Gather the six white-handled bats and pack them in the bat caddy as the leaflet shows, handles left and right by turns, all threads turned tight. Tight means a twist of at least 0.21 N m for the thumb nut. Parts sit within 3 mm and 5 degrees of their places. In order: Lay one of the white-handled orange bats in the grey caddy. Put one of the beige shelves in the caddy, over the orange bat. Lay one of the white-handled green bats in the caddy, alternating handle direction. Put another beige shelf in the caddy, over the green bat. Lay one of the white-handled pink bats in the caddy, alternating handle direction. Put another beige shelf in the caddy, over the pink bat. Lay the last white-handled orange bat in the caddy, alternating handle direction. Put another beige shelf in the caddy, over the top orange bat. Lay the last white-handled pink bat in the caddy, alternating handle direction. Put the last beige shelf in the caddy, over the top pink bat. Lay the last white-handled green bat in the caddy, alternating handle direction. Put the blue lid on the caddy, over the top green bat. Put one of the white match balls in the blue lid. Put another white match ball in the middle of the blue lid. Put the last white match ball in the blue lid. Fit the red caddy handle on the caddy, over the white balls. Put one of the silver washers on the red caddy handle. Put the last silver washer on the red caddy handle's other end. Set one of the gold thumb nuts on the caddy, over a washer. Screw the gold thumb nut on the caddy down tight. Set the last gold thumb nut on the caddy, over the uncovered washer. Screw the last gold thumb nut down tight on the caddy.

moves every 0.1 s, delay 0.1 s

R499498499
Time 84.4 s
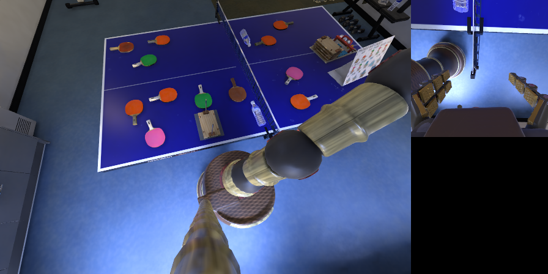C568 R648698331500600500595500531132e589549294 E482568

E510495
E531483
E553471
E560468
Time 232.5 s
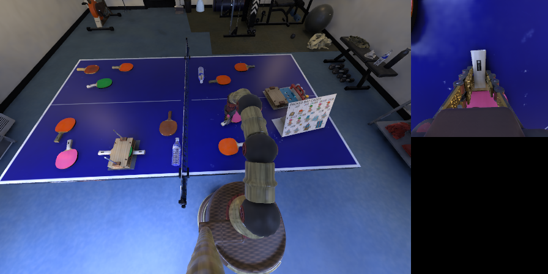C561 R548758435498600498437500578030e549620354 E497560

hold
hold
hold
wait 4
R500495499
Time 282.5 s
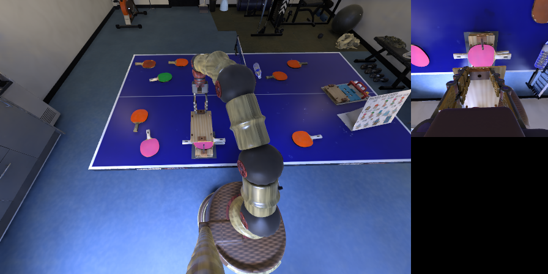C561 R492677399501595469600500505049e522569328 E497560

R504510497
R505513496501501501500
R506518494
R507521493501501501500
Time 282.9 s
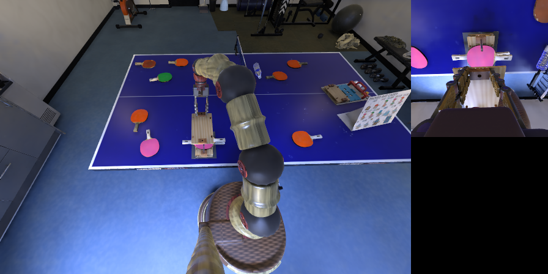C561 R494683398500595470600501504049e523570328 E497560

R508523493
R507522495501500501500
R504519497
R502514498
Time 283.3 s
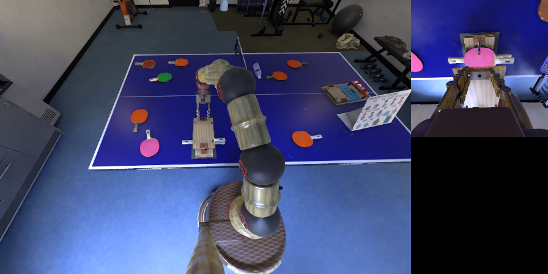C561 R496694396499596471600502503049e523572329 E497560

R501509499
R501506498
R501502498
hold
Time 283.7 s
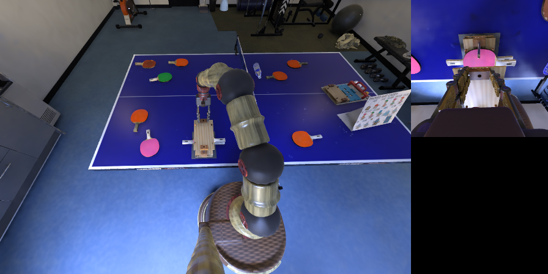C561 R496699396499596471600502503049e523574330 E497560

hold
R501498502
R501499505
R501500509499501501500
R501500512
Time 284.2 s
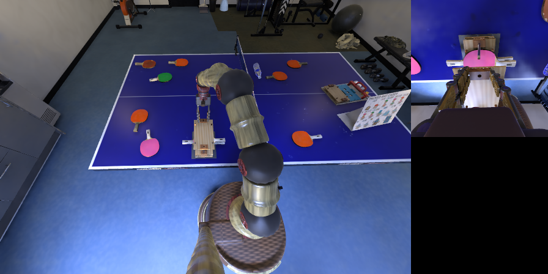C561 R496699397499596471600502503049e523576331 E497560

R501499513
R501500511
R501500507
R501500503
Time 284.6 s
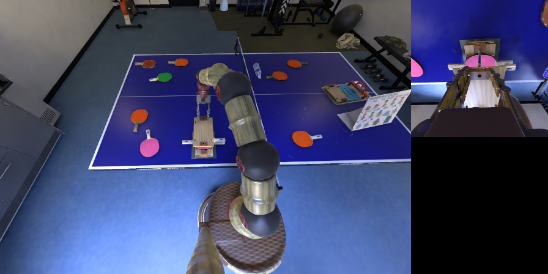C561 R496700403498596470600503503049e523580335 E497560

R501499500
hold
hold
R501498499
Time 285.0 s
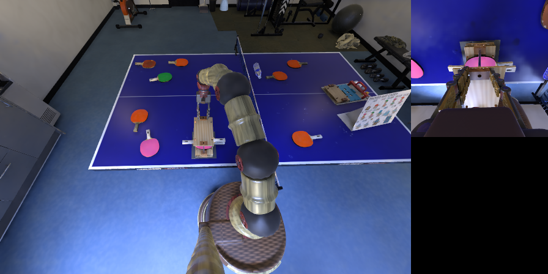C561 R496701404498596471600503503049e523581335 E497560

hold
hold
R501498499499499500500
hold
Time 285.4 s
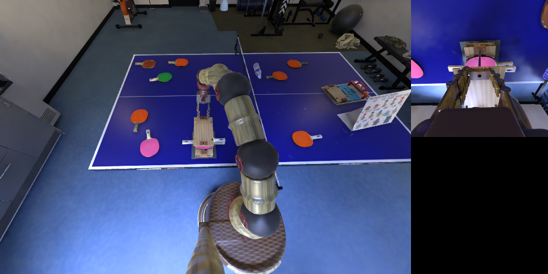C561 R496701404498596471600503503049e523581336 E497560

hold
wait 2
R501498498
R501500498
R501502499
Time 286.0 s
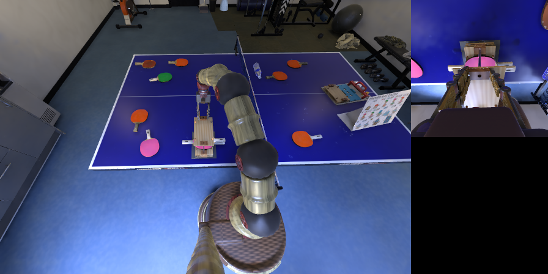C561 R496701404499595470600502503049e523581336 E497560

R502503499
R502503499
R502503498
R501503498
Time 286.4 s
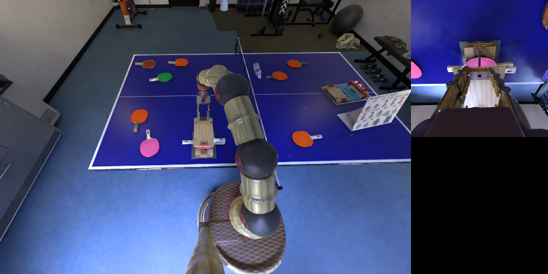C561 R496703404499595470600502503049e523582336 E497560

R501503499
R501503499
R501503499
R501503499
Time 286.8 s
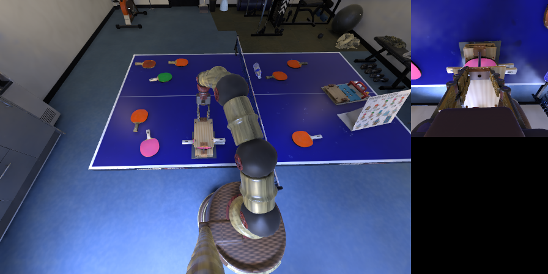C561 R496705404499595470600502503049e522583337 E497560

R501502499
R501501498
hold
hold
